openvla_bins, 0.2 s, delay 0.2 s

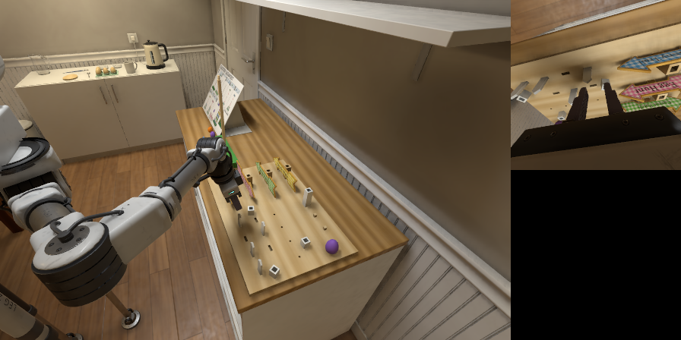R -62 104 780, 23 70 68, -37 -58 73, 30. Base. Camera 1498, 1 -78 -62

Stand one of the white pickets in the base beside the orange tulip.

128 129 128 129 128 128 76 128 128 128
